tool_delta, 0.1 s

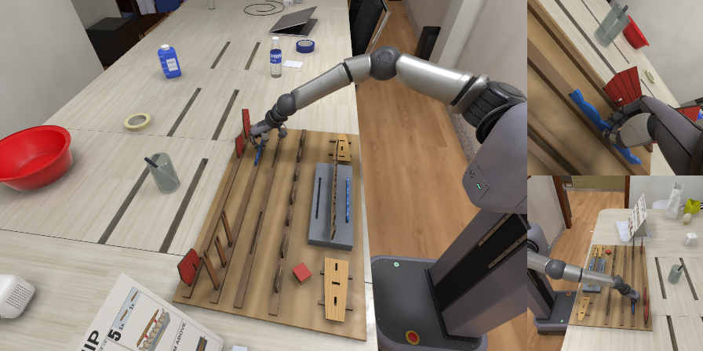R -47 670 777, 0 100 0, -98 0 20, 1, tips 13 31 104, 20 44 105, 5 44 105, -9 35 49. Base. Camera 711, -4 73 69, 100 5 0

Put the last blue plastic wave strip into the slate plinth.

R501499478500500500499t501512496i499494498m500495498r500501498
